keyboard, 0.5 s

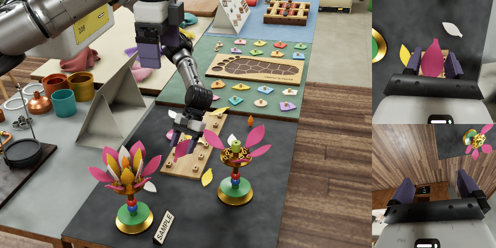R -65 326 753, 0 100 0, 31 0 95, 94. L -53 839 1128, -36 85 -39, -86 -13 50, 52. Base. Camera 975, -3 55 83, 100 5 0

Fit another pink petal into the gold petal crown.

L> d94 r90 w12 i19 q18 l8 x5
